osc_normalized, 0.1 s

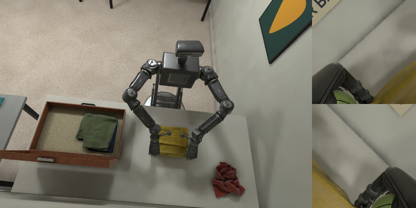R 652 -124 90, 7 -1 -100, 99 15 7, 0, tips 14 38 124, 21 50 126, 5 51 125, -13 47 122, -28 49 109. L 655 111 92, 6 -1 -100, -99 13 -6, 0, tips 14 -35 125, 22 -50 126, 7 -49 126, -12 -47 122, -27 -49 110. Base. Camera 952 -244 1516, -44 6 -90, -7 99 10

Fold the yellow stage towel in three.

[-0.063, -0.004, 0.036, -0.001, -0.033, -0.002, 1.00, 0.000, 0.000, 0.000, 0.000, 0.000, 0.000, 0.000, 0.000, 0.000, 0.000, 0.000, 0.000, 0.000, 0.000, 0.000, -0.064, -0.002, 0.036, -0.005, -0.041, 0.001, 1.00, 0.000, 0.000, 0.000, 0.000, 0.000, 0.000, 0.000, 0.000, 0.000, 0.000, 0.000, 0.000, 0.000, 0.000, 0.000, 0.000, 0.000, 0.000]
